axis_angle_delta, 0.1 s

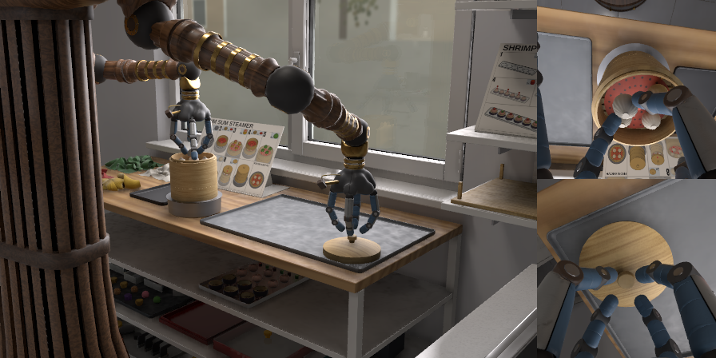R 456 -658 87, 0 0 -100, 97 25 0, 41, tips 0 -31 179, 31 0 179, 0 30 179, -30 0 179. L 522 -8 238, 3 3 -100, -67 74 0, 28, tips 0 24 179, 136 0 166, 0 -24 179, -135 0 167. Base. Camera -1127 -1369 670, 82 52 -25, 53 -85 0

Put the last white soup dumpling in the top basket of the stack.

right position: 0.0 0.0 0.0; gripper: 4.1; thumb: 0.0 0.0 0.0; index: 0.0 0.0 0.0; middle: 0.0 0.0 0.0; ring: 0.0 0.0 0.0
left position: -0.1 0.0 -0.6; gripper: 1.4; thumb: 0.0 -0.3 -0.2; index: 0.0 0.0 0.0; middle: 0.0 0.4 -0.2; ring: -0.5 0.0 -0.4
base: 0.0 0.0 0.0
